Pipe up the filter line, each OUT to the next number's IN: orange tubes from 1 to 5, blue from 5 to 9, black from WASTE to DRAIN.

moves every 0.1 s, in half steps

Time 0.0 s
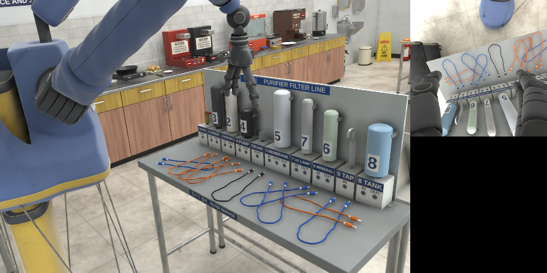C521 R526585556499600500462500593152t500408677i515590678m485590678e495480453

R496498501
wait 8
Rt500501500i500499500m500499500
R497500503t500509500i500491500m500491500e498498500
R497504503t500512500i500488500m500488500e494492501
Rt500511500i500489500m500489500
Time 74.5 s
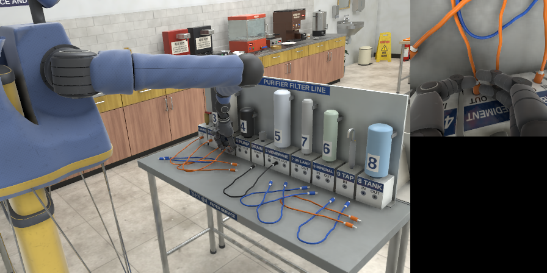C521 R512689682501597524444481581001t500484659i515504660m485511660e530563563

R503494505t500509495i500495496m500495497
R498494502t500503497i500504498m500501498
Rt500495500i500514500m500508500
R498492502t500493500i500516500m500510500
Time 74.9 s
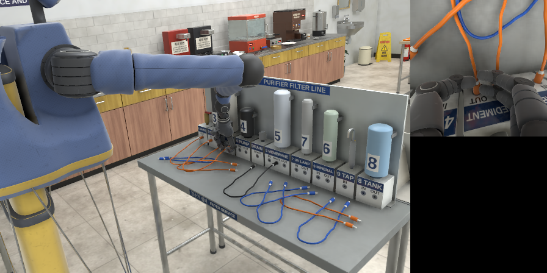C521 R512689682501597524444481581005t500483659i515508659m485513659e531563563

R494480501t500493501i500514501m500509501
R491468494498502500500t500495501
R485458470496514501500t500498500
R482458447492530502500t500500499i500501500
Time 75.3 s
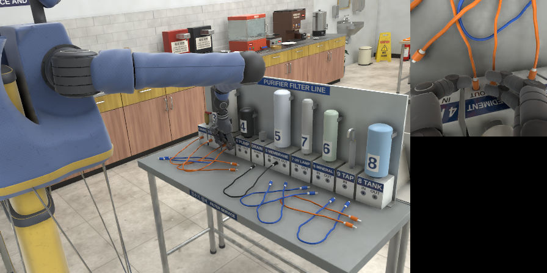C521 R511683679502597523448481583023t500476660i515522660m485522660e532560561

R491472428486550503500t500501499e508490480
R505490419483568506500e505502485
R512502424484572510500t500501500e504512483
R512508432484566512500
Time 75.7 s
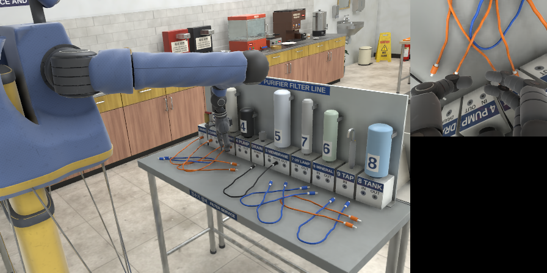C521 R511680662506599511491490599022t500477659i515522660m485522660e534559555

R513514444486554511500
R511518457490544508500
R506516472493530506500e502506489
R502512481497518503500e502494498
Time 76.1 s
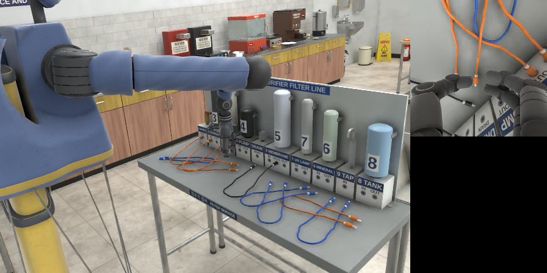C521 R514684652501600502526497597022t500477659i515522660m485522660e535563551

R500504492498510500500
hold
R498498500
hold
hold
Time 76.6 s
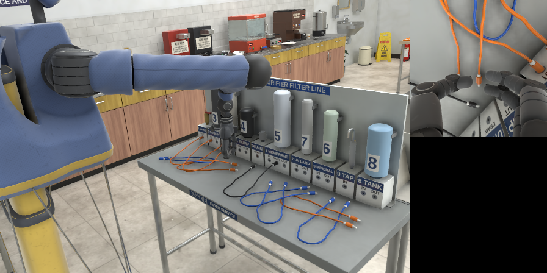C521 R514685651501600502530498595022t500477659i515522660m485522660e535562551

hold
R500510500500498500500
R504526501500496500500
R504540501500494500500
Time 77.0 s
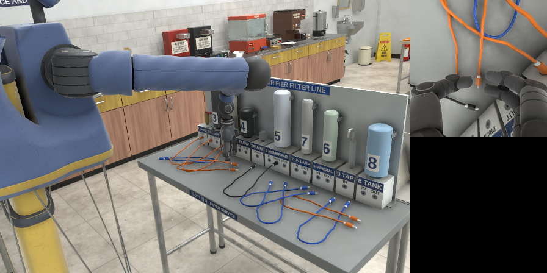C521 R515689651500600501528498596022t500477659i515522660m485522660e534564551

R504546499500494500500
R502540500
R498530500e495516507
R496522501
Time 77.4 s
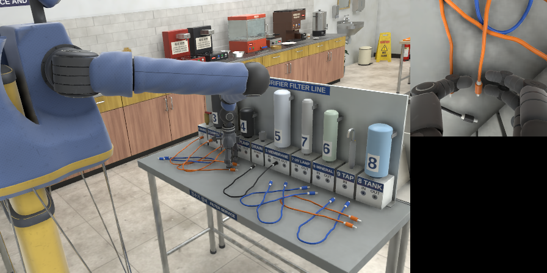C521 R516698651500600501526499597022t500477659i515522660m485522660e533569552

R496512501
R498506498
hold
hold
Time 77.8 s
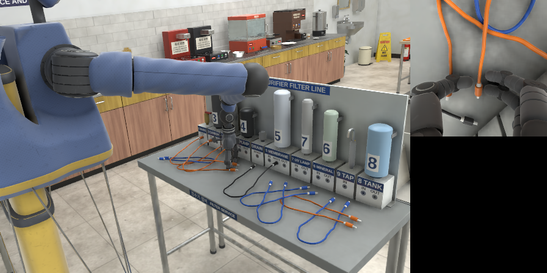C521 R516699651500600501526499597021t500478658i515522660m485522660e533569553

R498502500502498500500t500503501i500496500m500496500
Rt500504501i500495500m500495500
hold
Rt500503501i500495500m500495500
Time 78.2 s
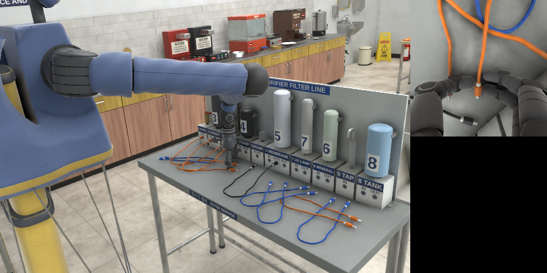C521 R516699651500600502525498597013t500482658i515517660m485517660e533570553

R498502500500498500500t500502501i500495500m500495500
Rt500502501i500495500m500495500
Rt500497500i500495500m500501500
R496502499i500495500
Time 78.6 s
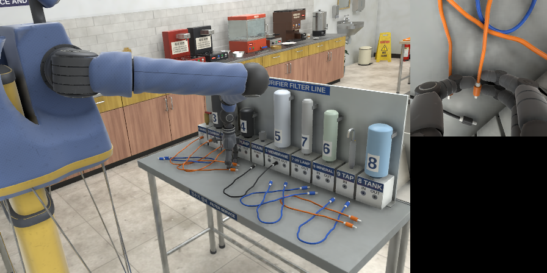C521 R516699651500600501524499597009t500482658i515512660m485515660e533569553

Ri500495500
Ri500496500
Ri500496501
Ri500496501
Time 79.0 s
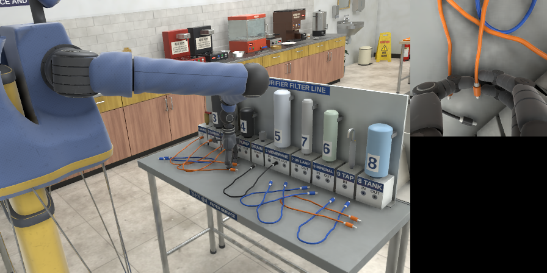C521 R516699651500600502524498597008t500480657i515507659m485516659e533570553

Ri500496501
Rt500502501i500500499m500499500
Rt500506499i500498499m500496499
R498500498t500509497i500496497m500493497
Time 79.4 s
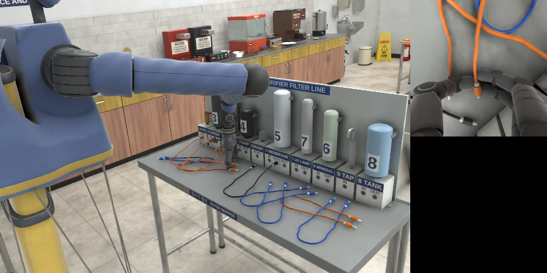C521 R516699651500600502524499597005t500482657i515505659m485515659e533570552

R498496500500502500500t500508497i500495497
R498492500500502498500t500508497i500494497m500493497
R496482499498502492500t500506498i500495498m500495498
R494470499497500484500t500503499i500497499m500496499
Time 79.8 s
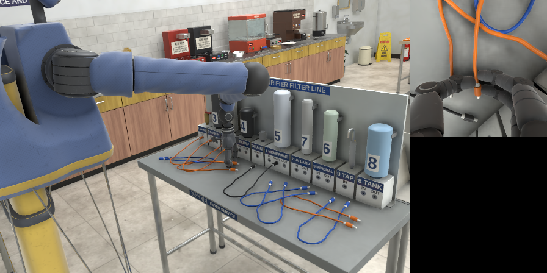C521 R516697651504600501526498597003t500484658i515505659m485515659e533569553

R494452501495498475500e493452544
R490436510492496465500t500504498i500496498e484418577
R475426534494482460500t500506498i500495498m500495498e470414600
R455432559496466464500t500506497i500494497m500494497e465452593
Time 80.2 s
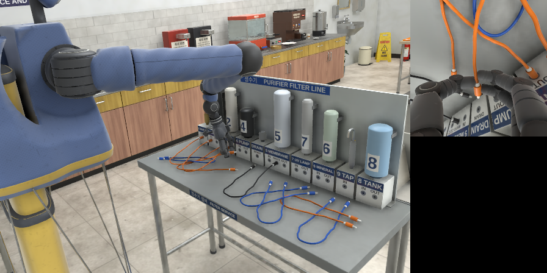C521 R514685654526597499519496598004t500484658i515505660m485515660e530553567

R438456581504452479500t500507497m500493497
R426482594507444494500t500508496i500493496m500492497
R421494599509438502500
R419498601508438509500e489506523
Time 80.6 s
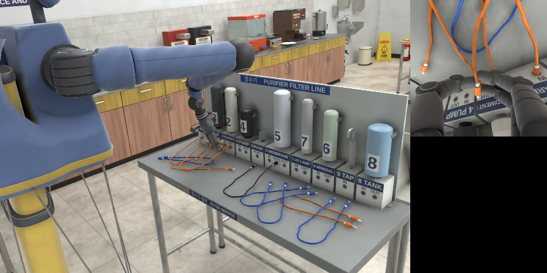C521 R500680674531594515478492597003t500484658i515505660m485514660e525552578

R427506599505442515500e488512521
R443514596502446520500i500493496e488524519
R473528575497460523500e486534519
R503536553491478524500e484534522
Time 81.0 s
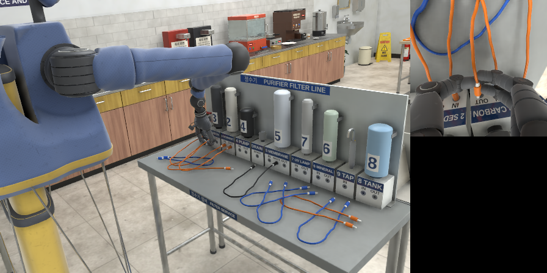C521 R488685695507597522444486581003t500484658i515505660m485514660e521555585

R513532532490490521500
R512522516493496514500
R506506507t500507497i500494497m500494497
Rt500504498i500496498m500496498
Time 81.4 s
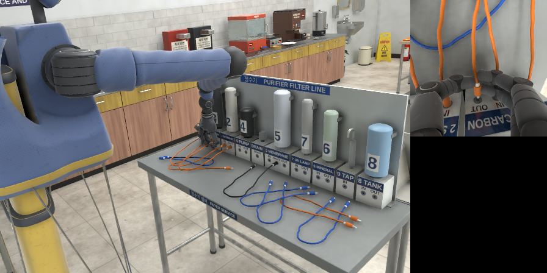C521 R490689698498598517442485580003t500484658i515505660m485514660e518559588

Rt500504499
hold
Ri500496498
hold
R498498500502500500500
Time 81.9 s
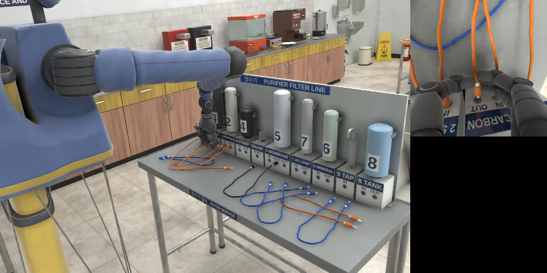C521 R490689698499598518442485580003t500484658i515505660m485514660e518559588

R498502500507502492500
R498504500511506485500
R498504500512506481500
R498504500511506483500
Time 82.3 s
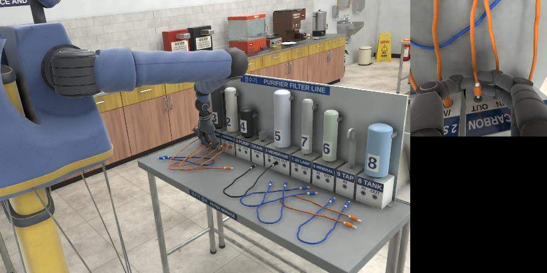C521 R491690699508597524443484581003t500484658i515505660m485514660e519560586

R499504504506504491500
R503502505503502495500
hold
R502498502t500505497i500495497m500495497
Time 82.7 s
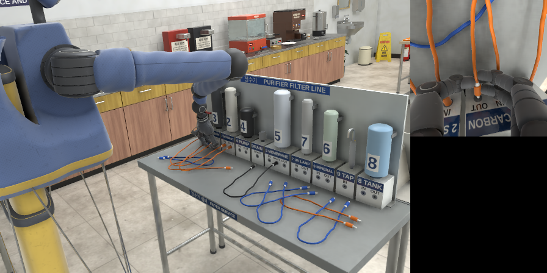C521 R491691699513595528444484581003t500484658i515505660m485514660e519561586

Rt500506497i500494497m500494497
Rt500507497
R498500502t500508496i500493496m500493497
Rt500509496
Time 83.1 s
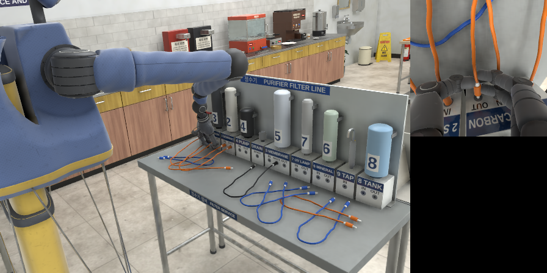C521 R491691699513595528444484581003t500484658i515505660m485514660e519561586

hold
Rm500492497
Ri500492496
R498500502498500500500m500492496
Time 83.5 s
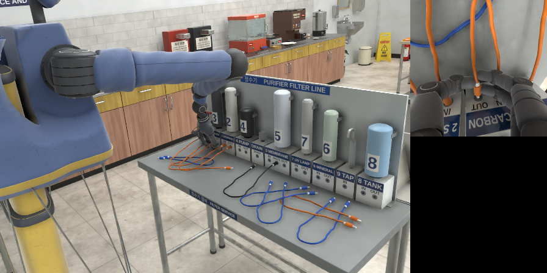C521 R491691700513595528444484581002t500484658i515505660m485514660e519561586

R501500504497500503500
R503502505
R506504507
R506506509
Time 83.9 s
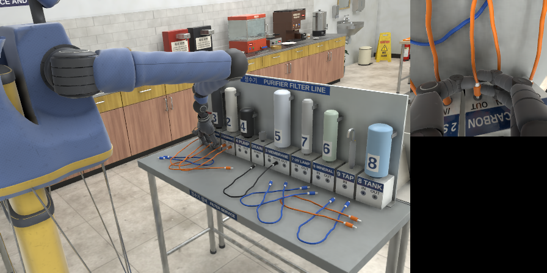C521 R492690700512595528444483581002t500484658i515504660m485513660e519561586

R506506509
R506504509
R509502512e491498514
R511502514e490494519
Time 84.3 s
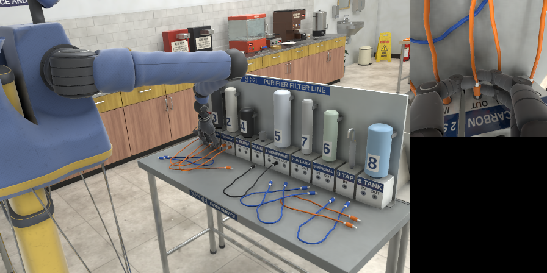C521 R492690701511595528444483581002t500484658i515504660m485513659e519561586

R514500516e488498521
R516498519e491502514
R519498521
R521498522
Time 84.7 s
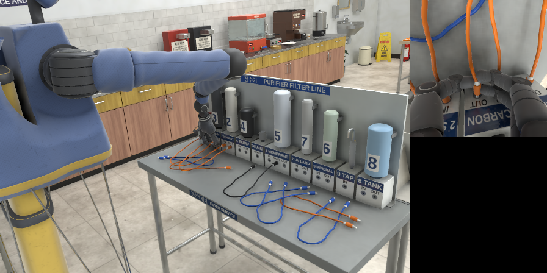C521 R493690702512595528444483581003t500482660i515502658m485513659e519561587

R516500519
Rt500506497i500496499m500496500
Rt500506497
hold
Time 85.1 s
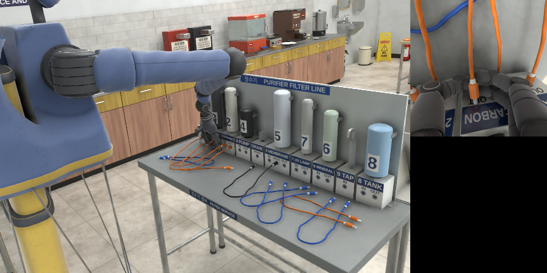C521 R495690704512595528443484581000t500489657i515500658m485504656e518560588

Rt500506497m500499501
Rt500506497i500496498
R498498500500500500500m500499500
Rt500506496
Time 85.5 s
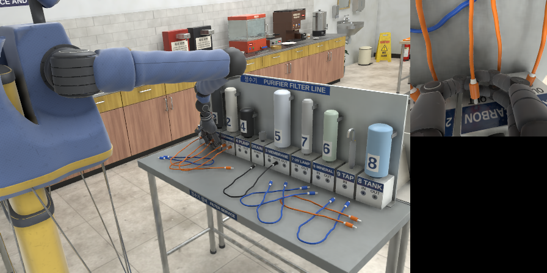C521 R495690704512595528443484580000t500490657i515500658m485504657e518560588

Rm500499500
Rt500506496
hold
Rt500506497i500497498
R496498501t500501498i500504500m500504501
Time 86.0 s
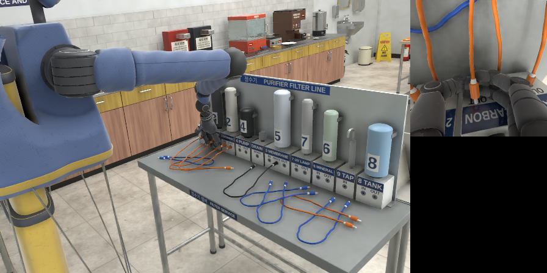C521 R495690703512595528443484580000t500490657i515500658m485504657e518560588

R495498497498496502500t500493501i500513502m500511503
R494496491494484509500t500489501i500517502m500515503
R493496487489472515500i500516502m500515503
R493494487487472515500i500515501m500513502
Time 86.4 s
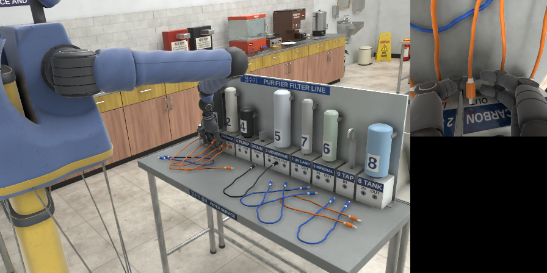C521 R495690702503597525435483574011t500481658i515515660m485515659e519559586

R494494489490478512500i500508501m500509502
R495494495495488507500i500502500
Ri500498500m500499500
hold
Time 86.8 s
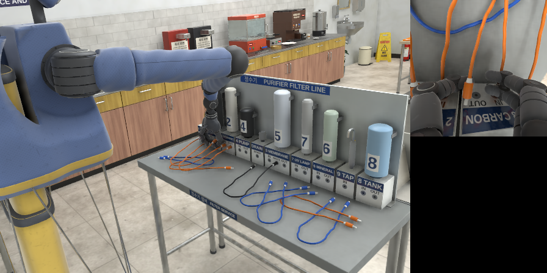C521 R494689700495598521429482568020t500480658i515521660m485523661e520558586

Rm500496499
Rt500504500i500495500m500495499
R496498499500498500500m500495500
R495498497i500495500m500495500
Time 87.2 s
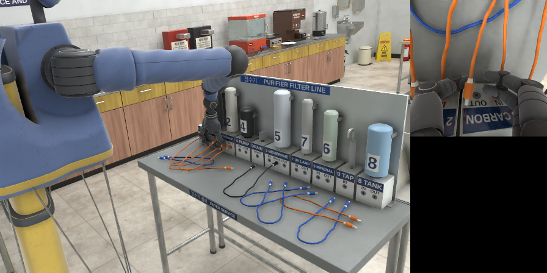C521 R494690700495598521428482567013t500482658i515517660m485518660e520558586

Rt500503500i500495500m500495500
Rt500503500i500495500m500495500
R496498501t500503500i500495500m500495500
Rt500504500i500495500m500495500
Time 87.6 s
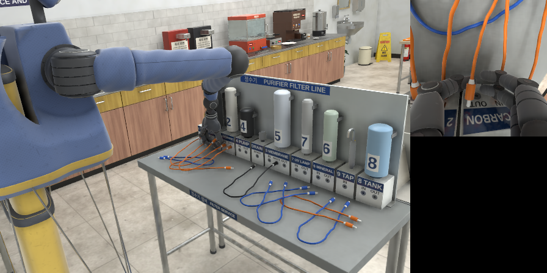C521 R494690700495598521428482567004t500485659i515511660m485512660e520558586

Rt500504500i500495500m500495500
Rt500504500m500496500
Rt500504500m500497500
R496496499498500498500t500501499i500498499m500499499
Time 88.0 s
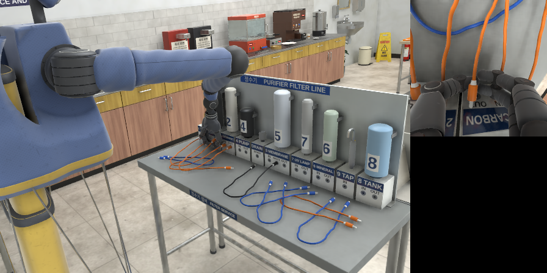C521 R494690700495598521428482567000t500489659i515507660m485508660e520558586

R493492495493504497500t500504497i500496498m500496498
R490484492489508498500t500506496i500494497m500494497
R484476483481512498500t500507496i500494497m500494497e477478538
R482472473477520497500t500504498i500497498m500497499
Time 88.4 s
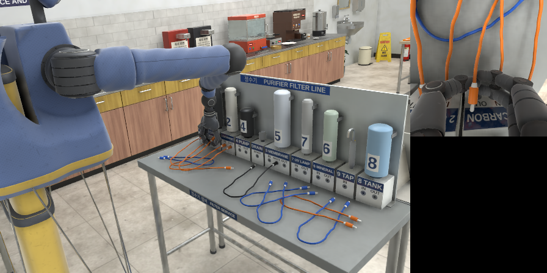C521 R493688698496599515431487571000t500492657i515504659m485505659e517555591

R487472458479534498500t500500501i500501501m500500501
R496476444484548499500t500501500i500498500m500499500
R506484433490554500500t500504497i500495498m500496498
R512492430496554501500t500507496i500493497m500494497e530514451
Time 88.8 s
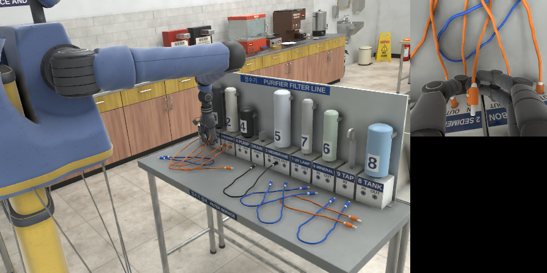C521 R492682685500600502460498591000t500492658i515504659m485505659e519554588

R514500432498552500500i500494497e531514444
R512504434500548500500e529520445
R513508436500544500500e528524441
R513514436498542502500e526522441
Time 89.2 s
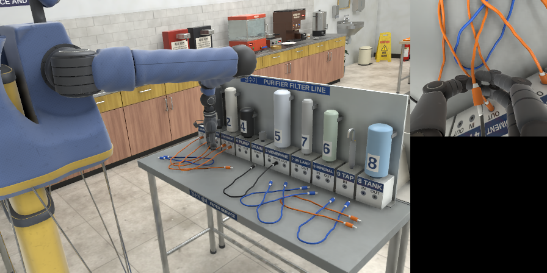C521 R495683670500600502496498600000t500494657i515502659m485504659e526557574

R516518441498540502500e521526446
R520522449500534500500e517526453
R516524460500524500500e511524465
R512524471500516500500i500495497
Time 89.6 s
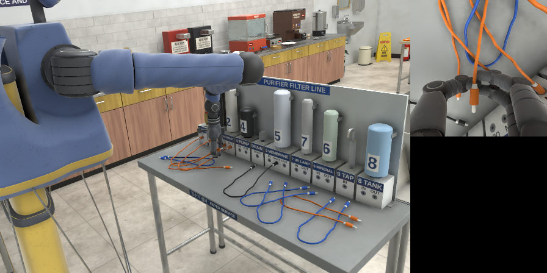C521 R499689659500600502522498598000t500494657i515502659m485504659e531562563

R509516484500510500500
R504510491
R501502496500502498500
hold
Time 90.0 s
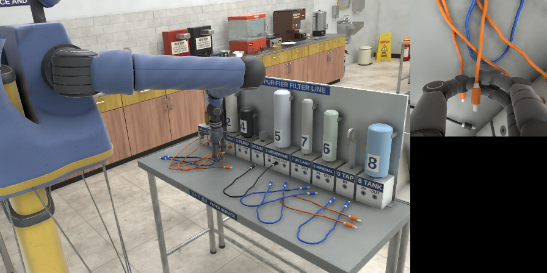C521 R501692656500600502527498596000t500494657i515502659m485504659e531564560

hold
R496498501t500499501i500503501m500501501
hold
Rm500501500
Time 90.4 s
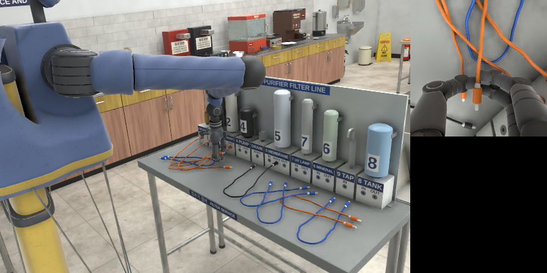C521 R501692656501600502527498596000t500493658i515504660m485505660e531564560

Rt500506496i500494497m500494497
Rt500507495i500493496m500493496
Rt500507496
Ri500494497
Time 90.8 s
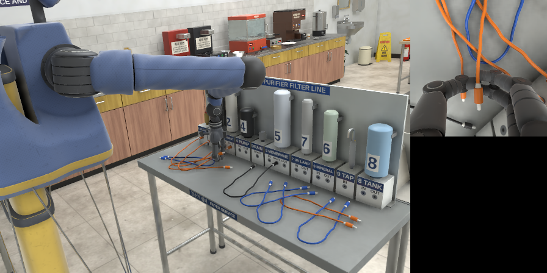C521 R501692656501600502527498596000t500494657i515503659m485504659e531564560

hold
hold
hold
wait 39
R504498499t500505496i500495497m500496497
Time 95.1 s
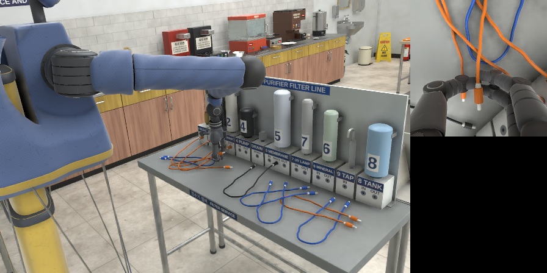C521 R501692656501600502527498596000t500494657i515503659m485504659e531564560

R512500499500498500500t500498499i500503499m500503499
R520506500500496500500t500488502i500513501m500513501
R528510498500496500500t500484503i500517501m500517501
R526518498500496500500t500486501i500515501
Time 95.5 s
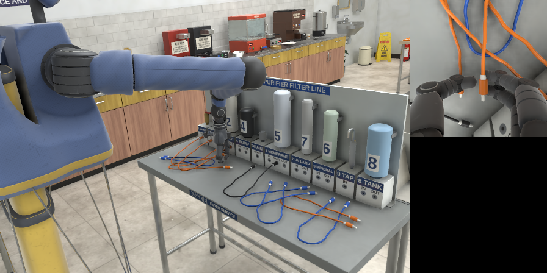C521 R507694656500600502524498597012t500482659i515515660m485516660e532565559

R518524498t500493500i500509500
R508522500500498500500i500504500
R500514500
hold
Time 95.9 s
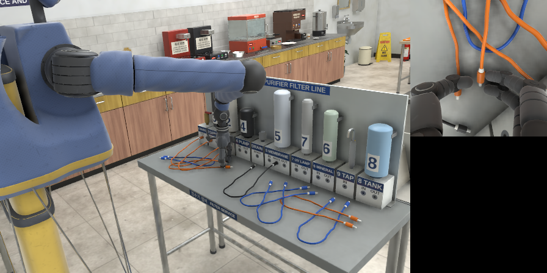C521 R509698656500600501523499597020t500478658i515521660m485521660e531568559

R498502498t500499501
hold
hold
hold
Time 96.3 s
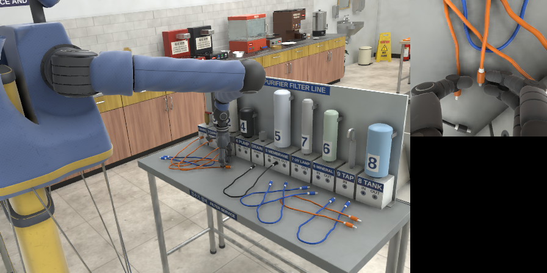C521 R509698656500600501523499597021t500478658i515521660m485521660e531568559

Rt500499501
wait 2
Rt500498501
Rt500498502
hold
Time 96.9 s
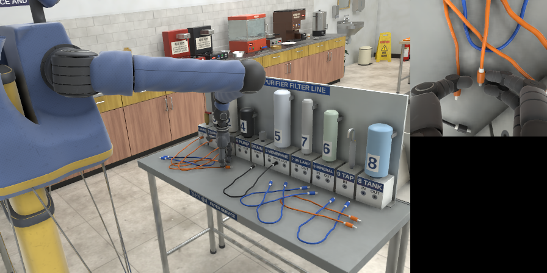C521 R509698656500600501523499597021t500477658i515521660m485521660e531568559

hold
hold
hold
hold
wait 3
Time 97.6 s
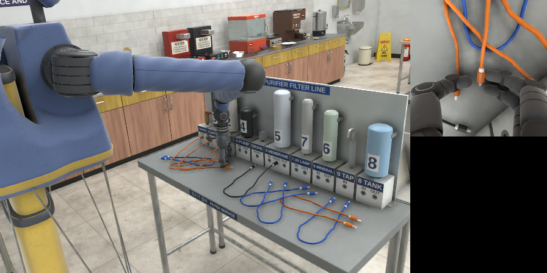C521 R509698656500600501523499597022t500477659i515521660m485521660e531568559

R495498503t500500501
R490496508
R480498510
R470500511
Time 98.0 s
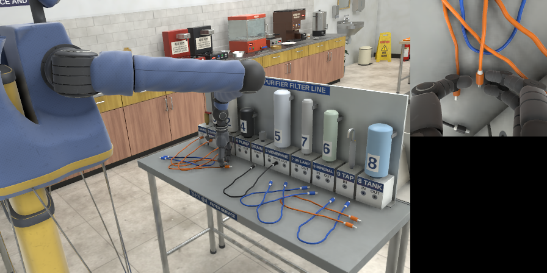C521 R507698657500600501523499597022t500477660i515521660m485521660e531568561

R467504509500498500500t500500499e493506516
R469508507e493506516
R480508504
hold
